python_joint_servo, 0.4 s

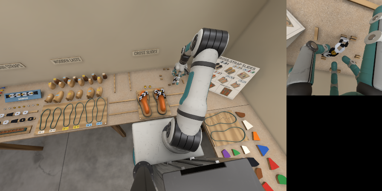R joints 23 47 89 0 44 -75, 607 -237 98, 0 0 -100, 63 78 0, 45, tips 0 -30 146, 113 -37 129, 18 25 146, -18 25 147, -113 -37 129. Torso joints 773. Base. Camera 8 176 862, 48 -7 -87, -15 -99 0
arm.servo_j([0.410, 0.820, 1.548, 0.001, 0.775, -1.303])
arm.gripper.move(0.045)
arm.move_thumb(0.000, -0.030, 0.146)
arm.move_index(0.113, -0.037, 0.129)
arm.move_middle(0.018, 0.025, 0.146)
arm.move_ring(-0.018, 0.025, 0.147)
arm.move_little(-0.113, -0.037, 0.129)
torso.move(0.773)
base.move(0.000, 0.000, 0.000)

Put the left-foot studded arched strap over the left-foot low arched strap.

arm.servo_j([0.409, 0.853, 1.540, 0.001, 0.748, -1.303])
arm.gripper.move(0.032)
arm.move_thumb(0.000, -0.023, 0.146)
arm.move_middle(0.013, 0.019, 0.147)
arm.move_ring(-0.014, 0.018, 0.147)
